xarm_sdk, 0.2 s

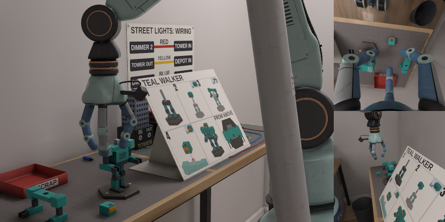R 298 202 151, -1 0 -100, 38 92 0, 53, tips 0 -35 146, 30 17 147, -29 17 147. Base. Camera -304 788 370, 59 -79 -17, -80 -60 -1
arm.set_servo_cartesian([297.9, 201.9, 150.9, -179.9, -0.4, 157.7])
arm.set_gripper_position(316)
arm.move_thumb(0.0, -34.7, 146.4)
arm.move_index(29.7, 17.1, 146.8)
arm.move_middle(-29.4, 17.4, 146.8)
base.move(0.0, 0.0, 0.0)

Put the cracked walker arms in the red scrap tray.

arm.set_servo_cartesian([317.9, 168.1, 170.9, -179.9, -0.5, 154.7])
arm.move_thumb(0.0, -35.0, 146.3)
arm.move_index(29.4, 17.3, 146.8)
arm.move_middle(-29.5, 17.5, 146.8)
